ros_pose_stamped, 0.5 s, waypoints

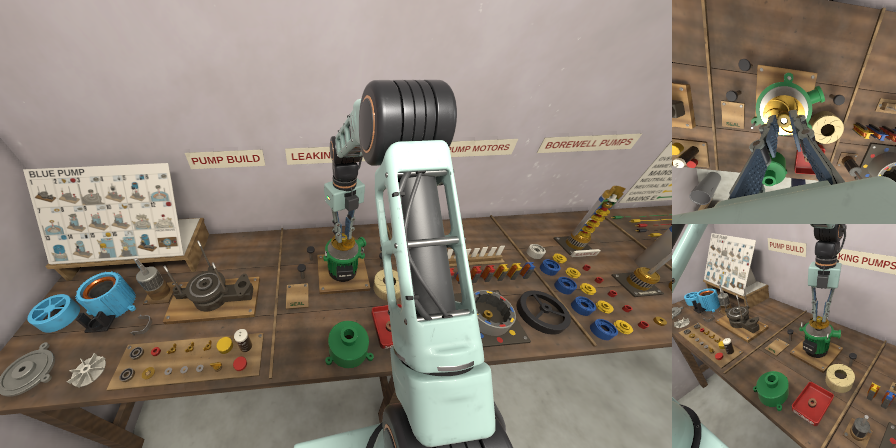R 597 -20 197, 0 0 -100, 30 -96 0, 21. Base. Camera 2 119 780, 73 -14 -66, -19 -98 0
pose: {position: {x: 0.5970, y: -0.0202, z: 0.1966}, orientation: {x: -0.989, y: -0.149, z: 0.002, w: 0.000}}
gripper: {position: 0.0211}
base: {forward: 0.0000, left: 0.0000, turn_left: 0.000}

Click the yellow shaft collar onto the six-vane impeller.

pose: {position: {x: 0.5970, y: -0.0202, z: 0.1845}, orientation: {x: -0.989, y: -0.145, z: 0.001, w: 0.000}}
gripper: {position: 0.0000}
base: {forward: -0.0005, left: -0.0001, turn_left: 0.000}
